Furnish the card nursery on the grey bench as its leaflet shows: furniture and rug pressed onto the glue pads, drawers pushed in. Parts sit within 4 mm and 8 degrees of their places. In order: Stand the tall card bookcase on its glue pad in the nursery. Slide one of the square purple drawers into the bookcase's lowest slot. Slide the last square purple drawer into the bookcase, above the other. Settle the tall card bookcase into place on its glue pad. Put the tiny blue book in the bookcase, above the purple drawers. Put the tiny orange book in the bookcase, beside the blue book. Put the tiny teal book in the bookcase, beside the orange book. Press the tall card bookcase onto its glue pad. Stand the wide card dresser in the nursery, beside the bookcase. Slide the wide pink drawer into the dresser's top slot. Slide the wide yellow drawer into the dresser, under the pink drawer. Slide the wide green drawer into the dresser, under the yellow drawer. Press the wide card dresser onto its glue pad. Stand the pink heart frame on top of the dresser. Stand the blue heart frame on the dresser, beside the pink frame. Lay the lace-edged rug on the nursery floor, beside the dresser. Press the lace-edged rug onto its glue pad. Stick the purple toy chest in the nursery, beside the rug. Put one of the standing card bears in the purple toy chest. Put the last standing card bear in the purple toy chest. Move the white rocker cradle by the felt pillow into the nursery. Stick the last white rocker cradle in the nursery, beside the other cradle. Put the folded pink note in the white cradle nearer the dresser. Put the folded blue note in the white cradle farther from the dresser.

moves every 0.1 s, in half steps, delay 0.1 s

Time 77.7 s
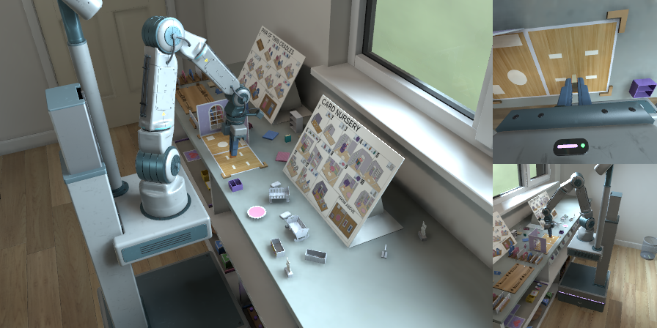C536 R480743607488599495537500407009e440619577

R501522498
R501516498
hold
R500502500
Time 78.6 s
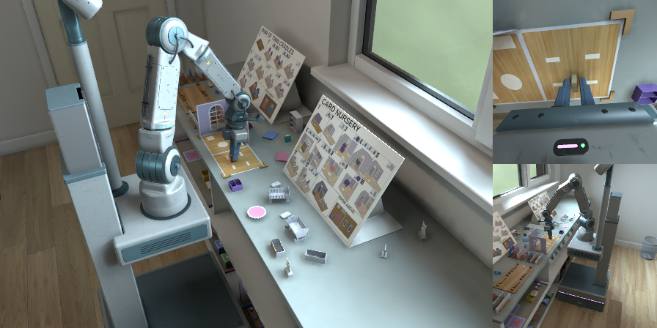C536 R481747607488599495538500407022e441620579

hold
R500490500
R500476500
R500464500
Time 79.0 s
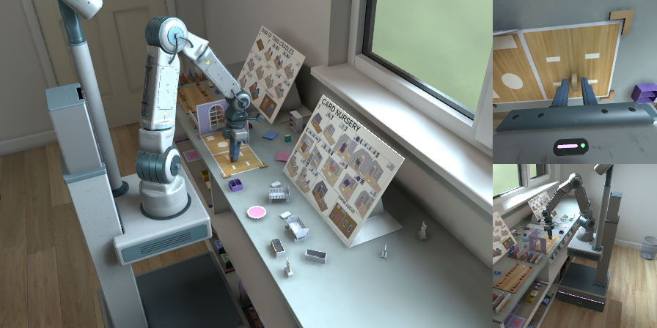C536 R480744607488599495538500407022e440619577

R500458500
R500466500
R500484500
hold
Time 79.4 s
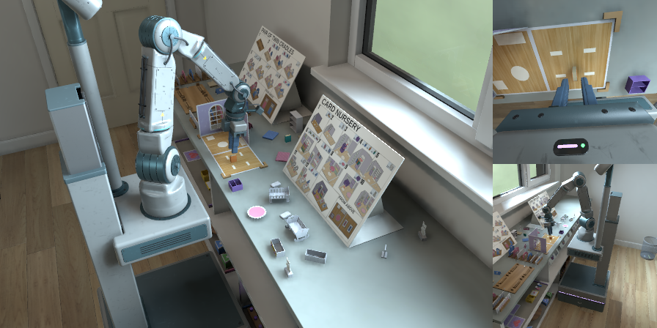C536 R481738607488599495537500407022e438617572

R500500500
hold
R496500498503500495504
R489498495506500483500
R484496492510500476500
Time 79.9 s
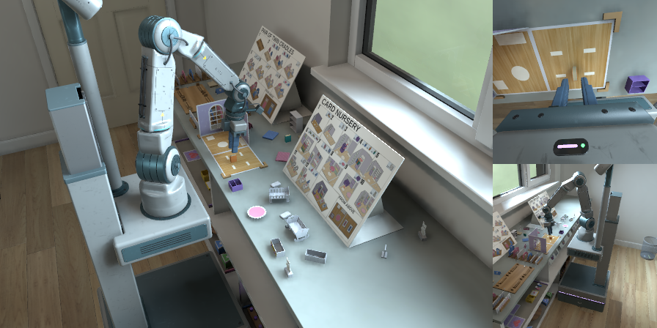C536 R480738606491600497537500407026e436616568

R482496491510498476500
R487498494507498481500
hold
hold
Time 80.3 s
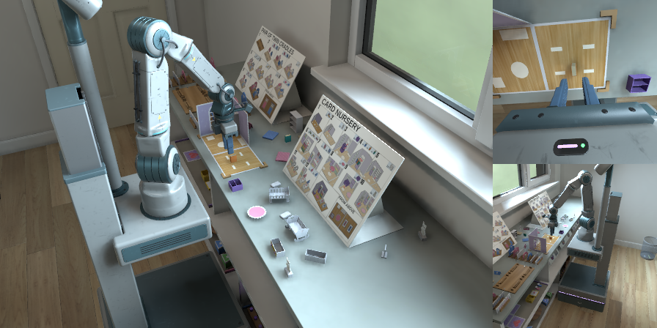C536 R477737605506600503538500408026e433614559

hold
R500518500500502500500
R500536500
R502546501500502500500
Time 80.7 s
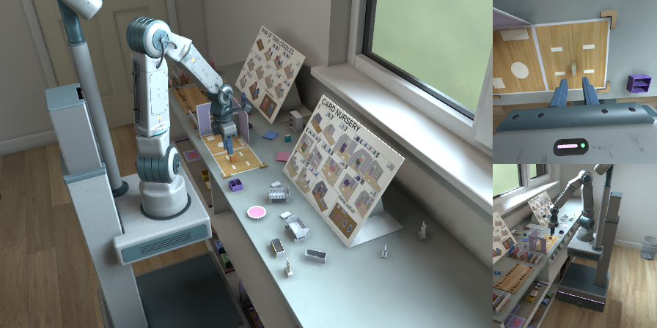C536 R477740605506600503538500407026e433615563

R502544501500502500500
R500536500
R498526499
R499512497
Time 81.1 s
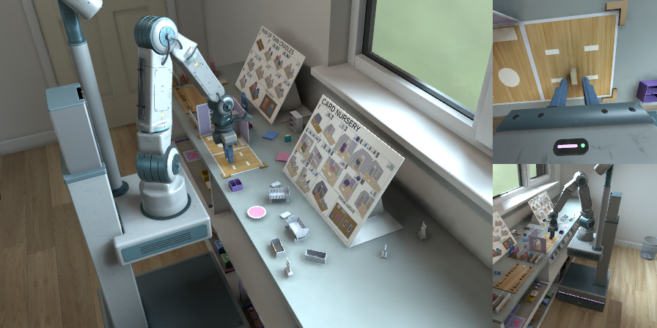C536 R477748605506600502537500407026e436617572

hold
hold
R500500500500500500482
hold
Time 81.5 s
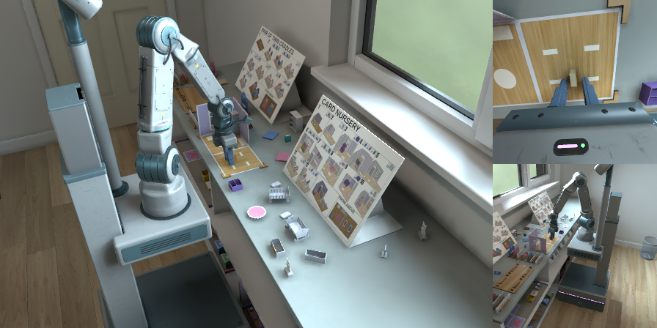C536 R477749605506600503537500407023e436617573

hold
hold
hold
R500500500500500500497
R500500500500500500506
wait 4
R500478504
R499458511
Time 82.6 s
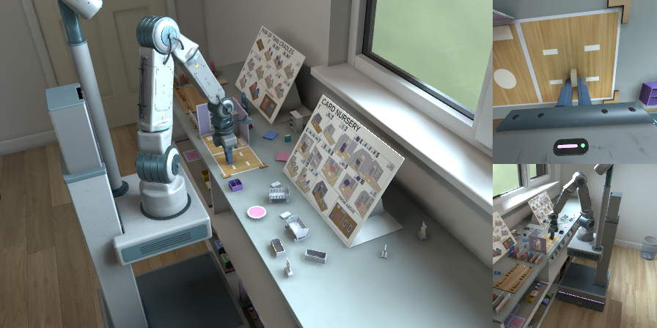C536 R477749605506600502537500407009e436616571

R496460527
R493472546
R490474566500498500500
R487472576
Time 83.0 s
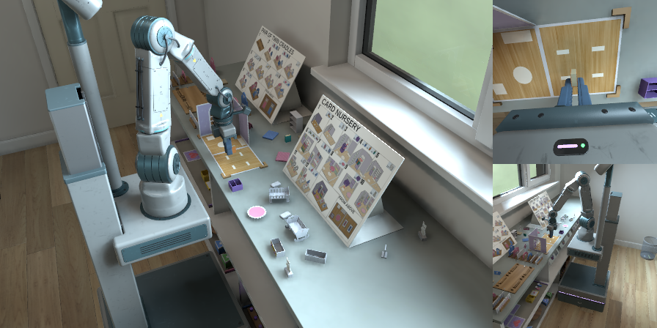C536 R476741613507600502537500407009e433616569

R488474574500498500500e486506529
R489476568500496500500
R488476565
R489478568500498500500
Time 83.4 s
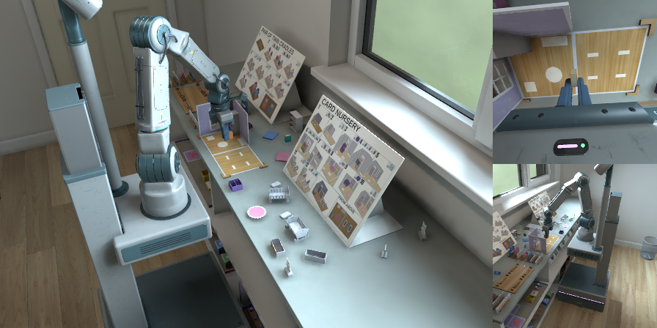C536 R473735629507600502539500408010e431617575

R488482579501496498500
R487488585
R489498573
R490506551
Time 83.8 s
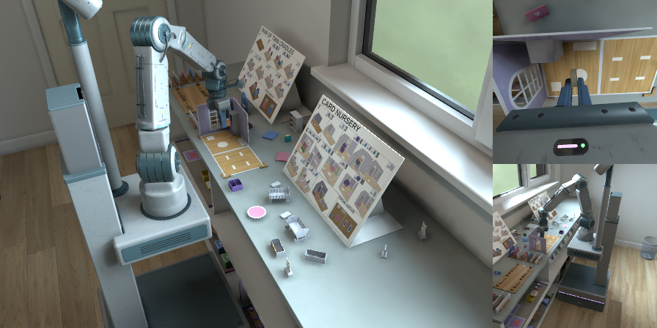C536 R470732645507600503541499409010e429621585

R497506525
hold
R500500500
hold
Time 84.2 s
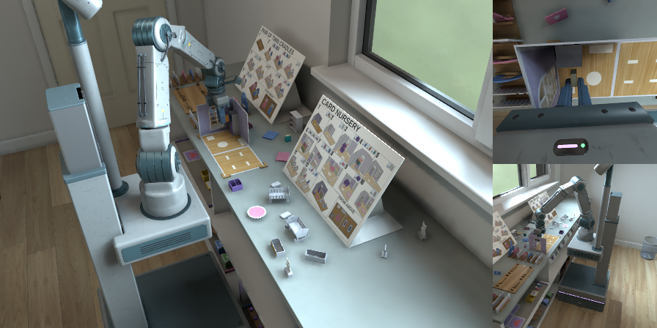C536 R469733650507600503541500409010e429622587

R500500500
R507502504500502500500
R513504506
R513504506502502501500
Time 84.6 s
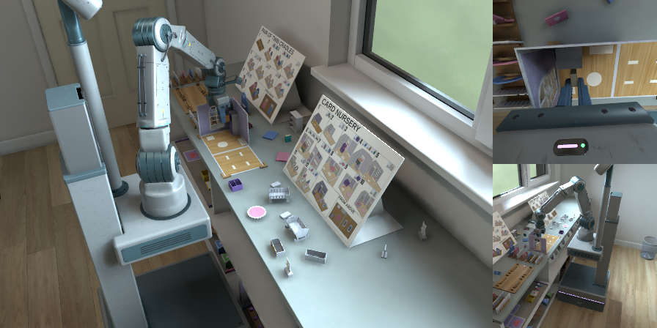C536 R471733651507600503540500408010e430623588

R511500505
R510498503
R510500503
R509500504
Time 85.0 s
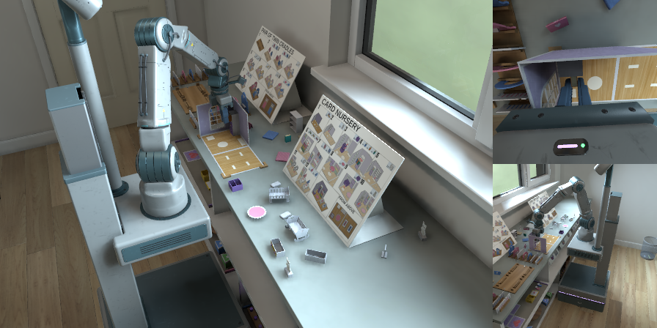C536 R473733652507600504539501408010e431623589

R508500506
R508502506
R508502506
R506502505
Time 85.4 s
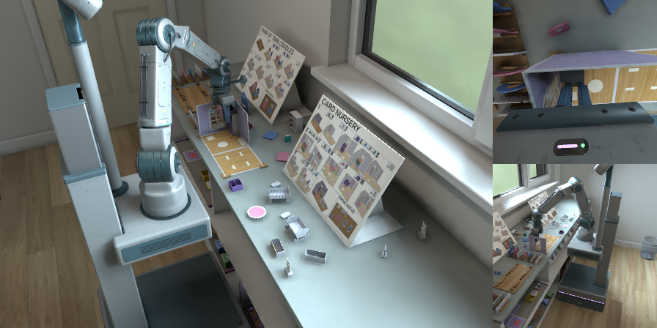C536 R474734653507600504539501408010e431624591

R501502503500498500500
R499502502
R499500502500498500500
R500500500
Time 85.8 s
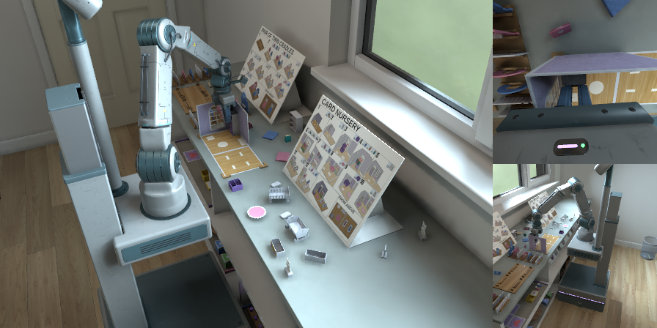C536 R474734654507600504541501409010e432624591

hold
R500500500500500500510
R500500500500500500509
R498500499
